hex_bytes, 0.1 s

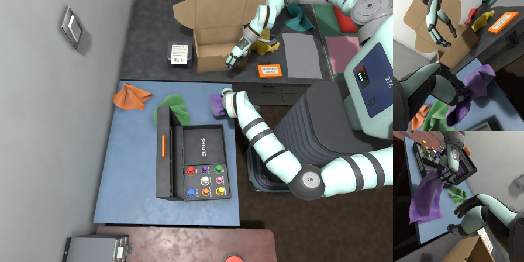R 172 708 595, -7 100 -5, -82 -8 -57, 26, tips 13 20 104, 17 59 105, 3 58 105. L 133 748 437, -1 100 4, 18 4 -98, 0, tips 12 -23 103, 17 -35 103, 3 -35 103. Base. Camera 870, 2 92 39, 100 -2 0

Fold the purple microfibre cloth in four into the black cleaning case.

800800800800800800AC38008008008008008008008008007FC7FB7DB800800800FFF800800800800800800800800800800800800
